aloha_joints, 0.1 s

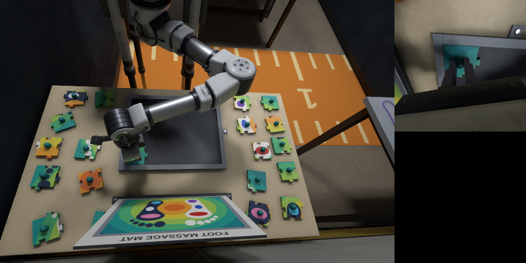R joints -53 96 89 122 84 87 4, 645 -62 33, -1 -1 -100, -96 -29 1, 17. Torso joints 553. Base. Camera 880 69 711, -43 13 -89, 5 99 12
[-0.920, 1.667, 1.559, 2.128, 1.474, 1.526, 0.073, 0.15, 0.553, 0.000, 0.000, 0.000]

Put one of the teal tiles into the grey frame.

[-0.922, 1.666, 1.560, 2.130, 1.476, 1.524, 0.073, 0.29, 0.553, 0.000, 0.000, 0.000]
